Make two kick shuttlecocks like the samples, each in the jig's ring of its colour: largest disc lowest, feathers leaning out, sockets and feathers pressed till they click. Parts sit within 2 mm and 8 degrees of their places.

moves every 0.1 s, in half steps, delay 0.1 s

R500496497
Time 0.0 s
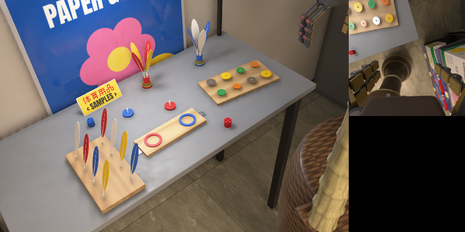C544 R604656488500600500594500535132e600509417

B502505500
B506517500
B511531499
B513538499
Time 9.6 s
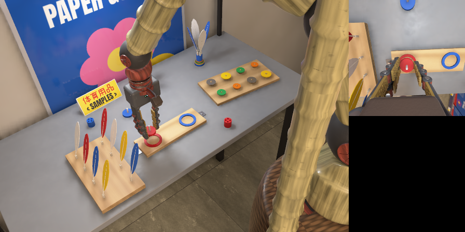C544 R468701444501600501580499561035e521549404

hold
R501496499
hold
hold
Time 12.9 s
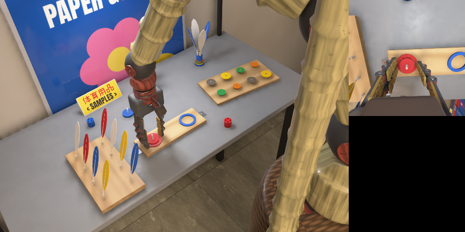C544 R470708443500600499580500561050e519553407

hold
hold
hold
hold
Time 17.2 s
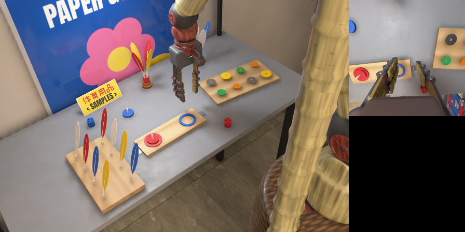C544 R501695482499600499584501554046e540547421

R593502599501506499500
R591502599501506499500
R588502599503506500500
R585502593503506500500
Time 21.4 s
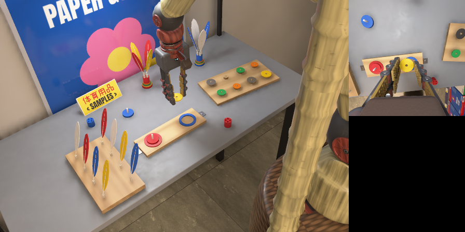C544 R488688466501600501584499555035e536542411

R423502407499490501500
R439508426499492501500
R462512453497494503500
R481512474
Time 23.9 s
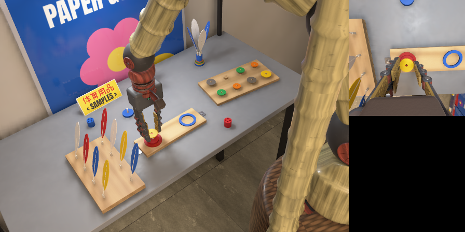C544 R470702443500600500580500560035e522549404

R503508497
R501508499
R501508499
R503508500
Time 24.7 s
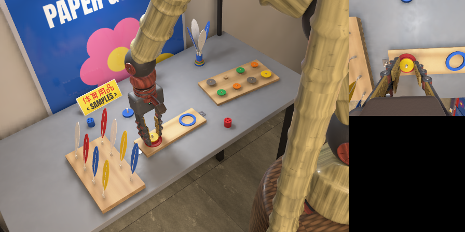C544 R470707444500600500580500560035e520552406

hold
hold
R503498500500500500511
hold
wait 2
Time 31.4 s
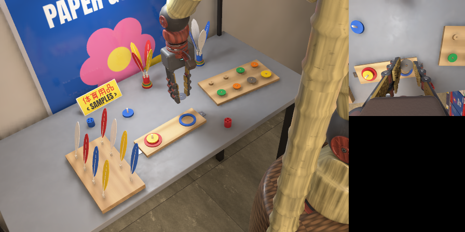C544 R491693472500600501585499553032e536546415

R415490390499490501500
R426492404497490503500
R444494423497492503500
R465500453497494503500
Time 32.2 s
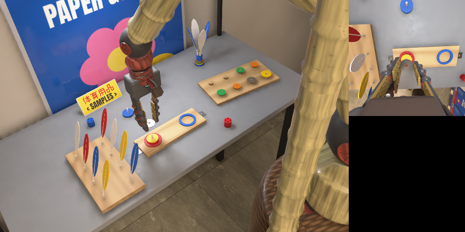C544 R469692444500600500580500560032e526544402

hold
R503502497
R503510497
R504522496
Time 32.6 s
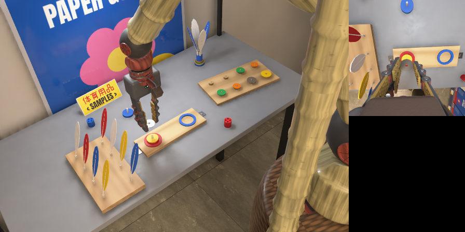C544 R469692444500600500580500560032e526544402

R504530496
R504534496
R504532496500498500500
R504524496
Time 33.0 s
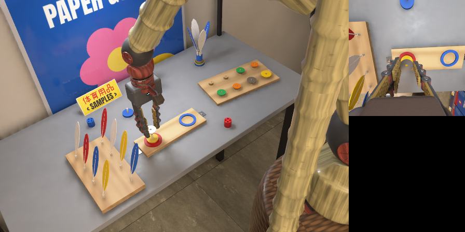C544 R469699444500600500580500560032e524547403

R504514499
hold
R504498499
hold
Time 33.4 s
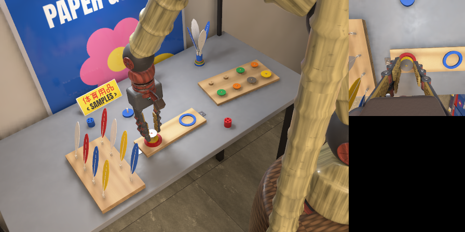C544 R470702444500600500579500561032e522550404

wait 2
R501498499
R503500497
R503504497
R504506499
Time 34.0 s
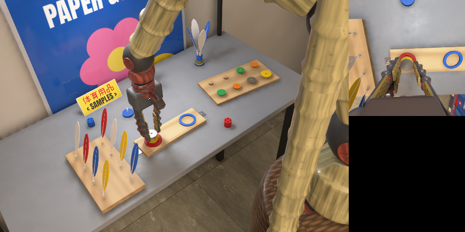C544 R470703443500600500579500561032e522550404

R503508500
R503508500
R501508499
R501508499
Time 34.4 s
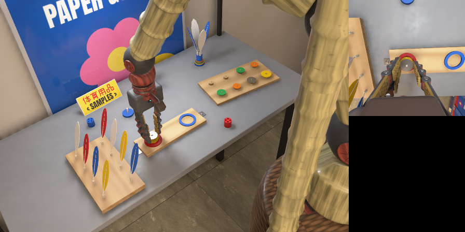C544 R470705443500600500579500561032e521551405

R501506499
hold
hold
R504498499500502500511
hold
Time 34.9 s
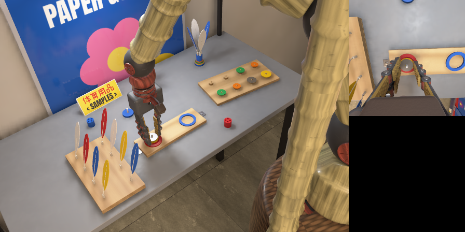C544 R470706443500600500579500561032e520552406

R504498499500500500500
hold
hold
hold
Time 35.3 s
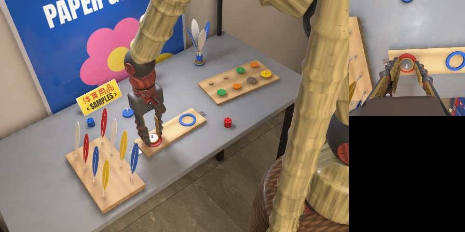C544 R470707443500600500580500561042e520552406

R501494499
hold
hold
hold
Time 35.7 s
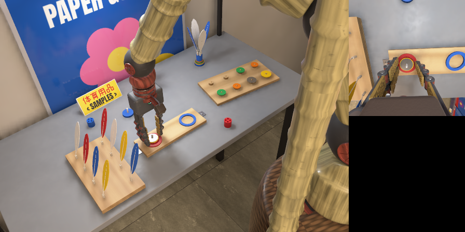C544 R470706443500600500580500561043e520552406

R501488499500500500497
R503474500
R508456509
R520444520
R540446539500502500500
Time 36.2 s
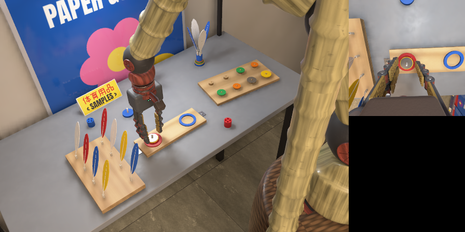C544 R470702444500600500580500561043e522550405

R561456557500504500500
R585476576500506500500
R599488588500506500500
R608498591501506499500
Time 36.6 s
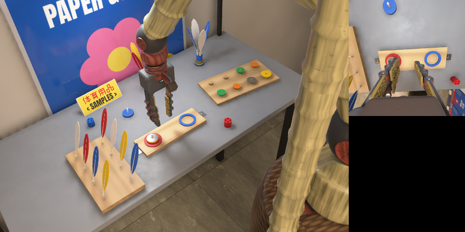C544 R481694455499600500581500559040e531544408

R609500592501506499500
R609502589501506499500
R611502591501506499500
R609504589501508499500
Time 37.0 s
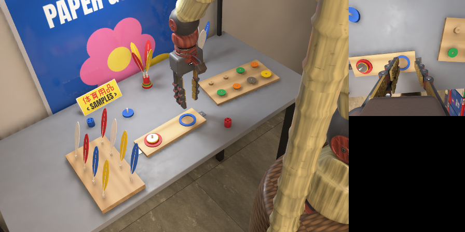C544 R502695473499600500583501555040e542545417

R606504586501510499500
R589508575501510499500
R573512558501508499500
R546514536
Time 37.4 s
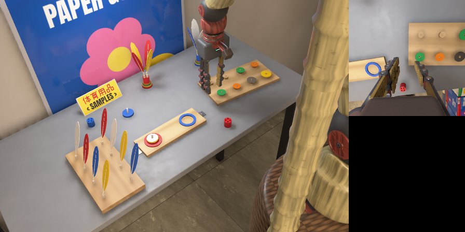C544 R522696490499600499587501550040e551547426

R525512517503504497500
R510506504
hold
hold
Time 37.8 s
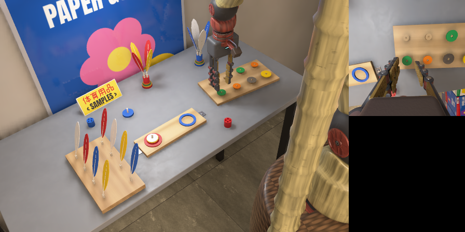C544 R528699495500600500588500547040e554550430

hold
R503502500
R503508500
R501518499
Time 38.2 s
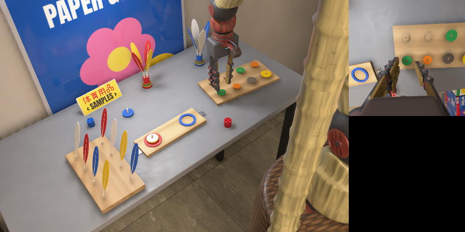C544 R528699495500600500588500547040e554550430

R501524499
R501530499
R501528499500500500485
R501522499
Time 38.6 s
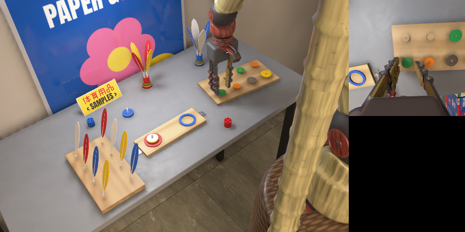C544 R528704495500600500588500547040e553553432

R503512497
R504504499
hold
hold
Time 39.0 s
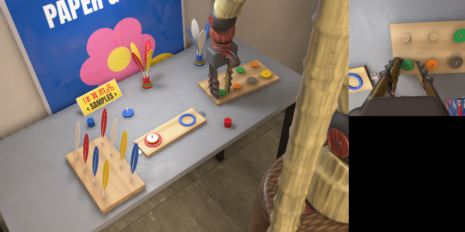C544 R528708495500600500588500547036e552555434

hold
hold
hold
R501486499
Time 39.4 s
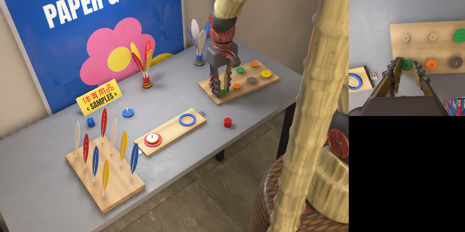C544 R528708495500600500588500547029e552555434

R499474496
R489454489
R478440474
R454430458499498501500
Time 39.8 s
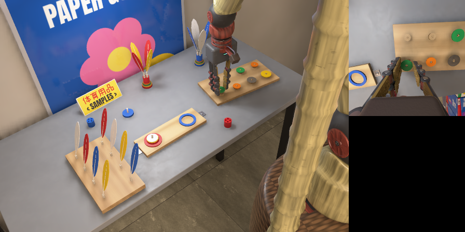C544 R527702494500600501588500547029e552553432

R434436441499496501500
R418452427499494501500
R405470417500494500500
R398482412499494501500
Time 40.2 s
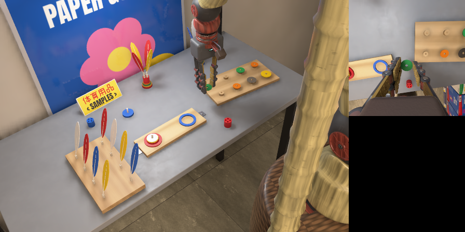C544 R513691482500600501587500550029e549544421

R395488409499492501500
R397488408499492501500
R397490408499492501500
R398492410497492503500
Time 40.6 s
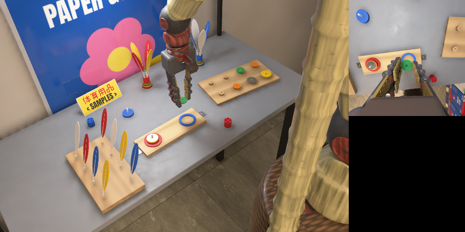C544 R492689464501600501584499554029e539542411

R404498412497490503500
R419506425499490501500
R436512440499492501500
R461514460
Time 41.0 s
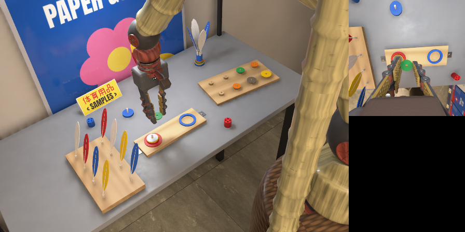C544 R473690448501600501580499559029e530542403

R480510480
R496504493500498503500
hold
hold
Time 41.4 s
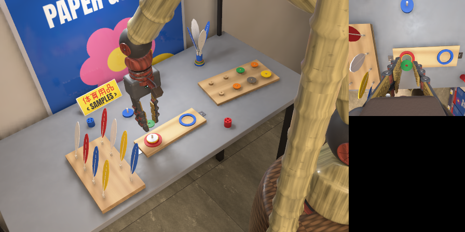C544 R469692444500600500579500561029e526544401

hold
R501502499
R503510497
R504522496
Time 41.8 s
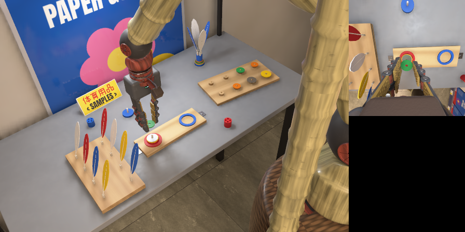C544 R469693444500600500579500561029e526544401

R504528496
R506532497
R506530497500502500500
R506522497
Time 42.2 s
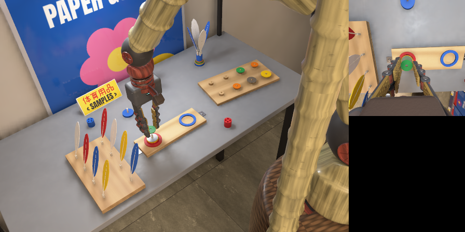C544 R469699444500600500579500561029e524547403

R503512497
R501502499
hold
hold
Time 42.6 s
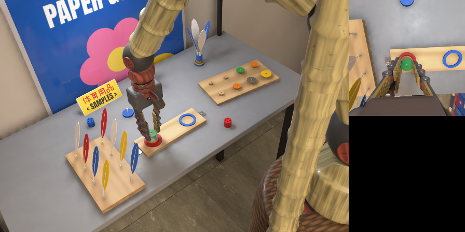C544 R470702443500600500580500560029e522549404

hold
R503498500
R504500499
R504504499
R503506497500498500500
R501508499
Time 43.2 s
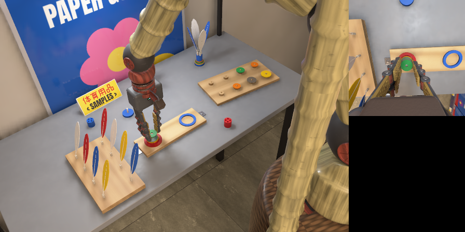C544 R470703444500600500580500560029e522550404

R501508499
R503508500
R503508500
R503506500
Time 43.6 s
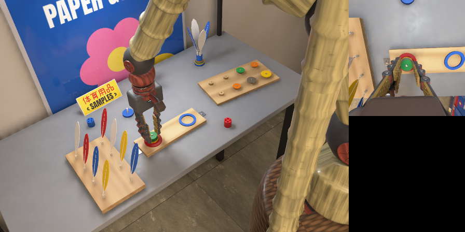C544 R470705443500600500579500561029e521551405

hold
hold
R503496497
hold
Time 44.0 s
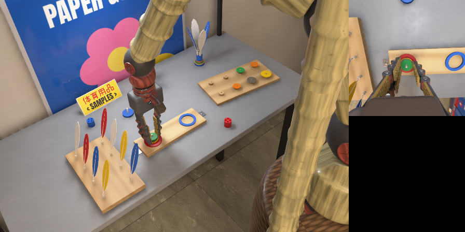C544 R470706444500600500579500561029e521552405

hold
hold
R503496500500500500511
hold
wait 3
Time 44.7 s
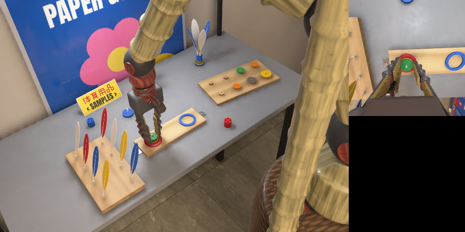C544 R470706444500600500579500561032e521552405

hold
hold
hold
R501486499
R503472500
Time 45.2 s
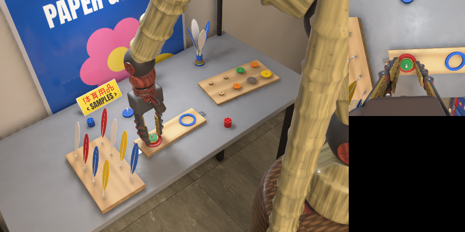C544 R470706444500600500579500561040e521552405

R508448506500504500497
R520434514500506500500
R541430533499508501500
R563442553500508500500
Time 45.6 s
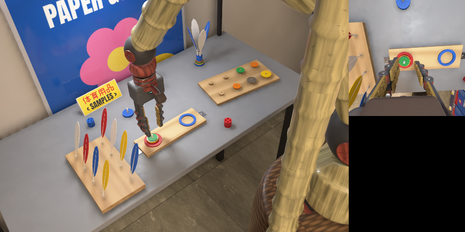C544 R472696446500600500581500559038e525547404

R588466573499510499500
R602486585500508500500
R611500591500508500500
R612502592501506499500
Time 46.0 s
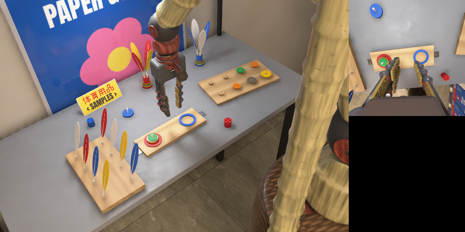C544 R489690461499600499584501554037e535542408

R613504591500506497500
R613504591501506499500
R615506592501506499500
R616506591503506497500
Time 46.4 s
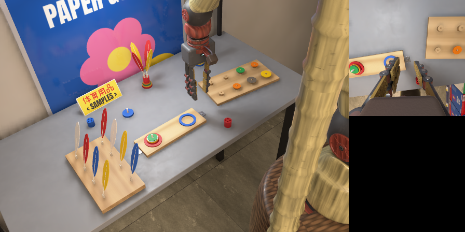C544 R511692479499600499587502550037e546543417

R616510588
R612514584
R599520571501502499500
R580524556
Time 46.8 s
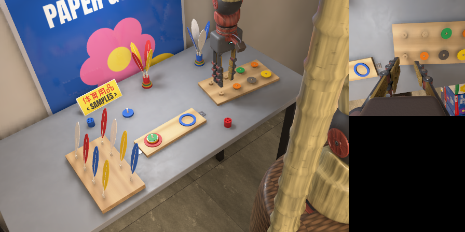C544 R533694496499600499588501548037e556547427

R552522536
R528518517
R510508504
hold
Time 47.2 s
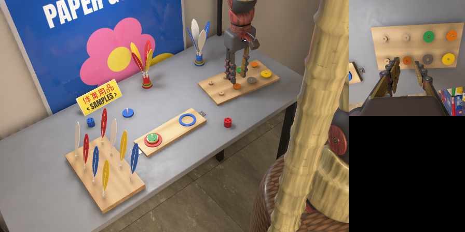C544 R543699503500600499588501547037e561551434

hold
hold
hold
hold
R501502499
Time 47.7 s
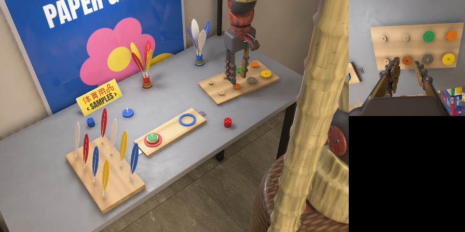C544 R542699503500600500588500547037e561552434

R501508499
R501518499
R501524499
R501528499
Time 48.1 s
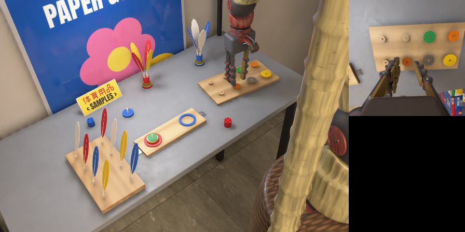C544 R542702503500600500588500547037e561553435

R501528499501500501485
R501520499
R501512499
R501504499
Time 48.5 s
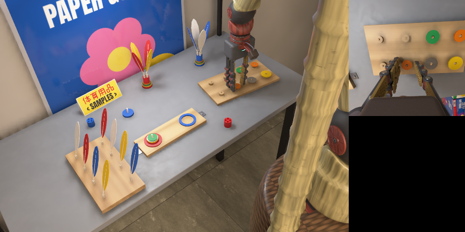C544 R542707503500600500588500547037e560556438

hold
hold
hold
R500486497
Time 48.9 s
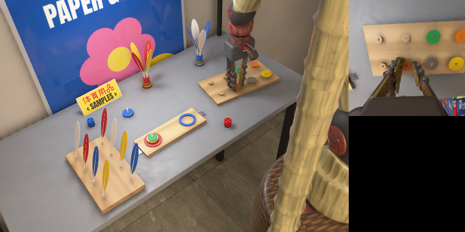C544 R542708503500600500588500547026e560557438

R499474496
R487452490500498500500
R473440478
R450434463500496500500
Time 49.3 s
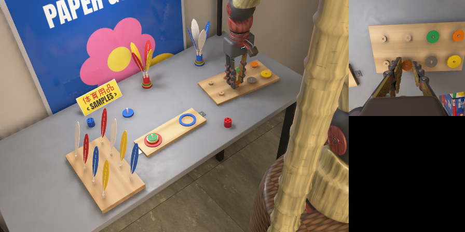C544 R541702502499600500588500548026e560554436

R427444445500496500500
R408460428499494499500
R396476419499492499500
R392488412499490501500
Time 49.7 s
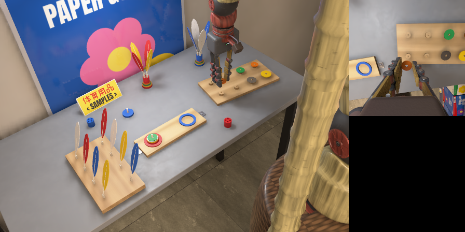C544 R526693491501600501586499551026e555546426

R389490412499490501500
R392492409499492501500
R392490409499492501500
R394492408497492503500
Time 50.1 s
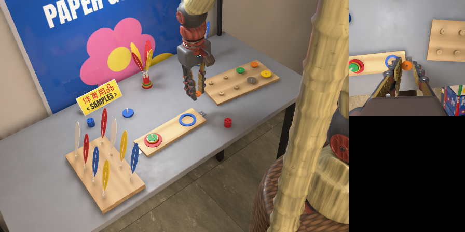C544 R503691473501600501583498556026e544543416

R392494409497492503500
R395496409
R401498412499496501500
R416504422
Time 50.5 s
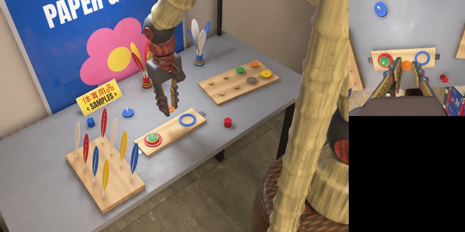C544 R482690455501600501580499560026e534543407

R434510438
R461512460
R480510480
R496504493
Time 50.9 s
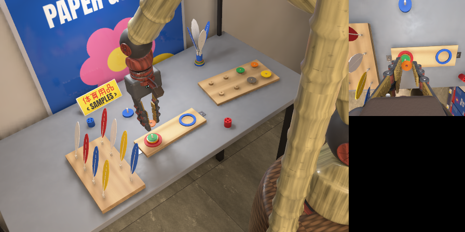C544 R470693444501600500580499560026e526544402

R500500497
hold
hold
R504502499
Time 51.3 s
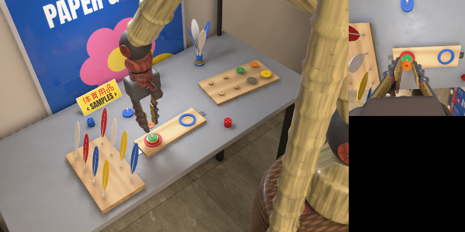C544 R469693444500600500580500560026e525545402

R504508499
R506518497
R503524497501498501500
R504528496
